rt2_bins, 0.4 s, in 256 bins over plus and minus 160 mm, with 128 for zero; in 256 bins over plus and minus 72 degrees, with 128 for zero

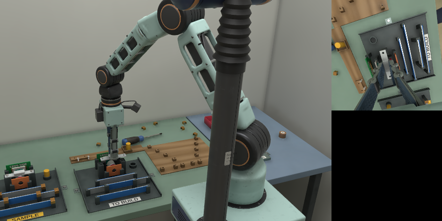R 439 234 96, 0 -1 -100, -100 3 0, 16. Base. Camera -694 529 803, 83 -36 -43, -38 -92 3

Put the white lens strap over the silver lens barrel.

0 128 132 124 128 128 130 255 128 128 128
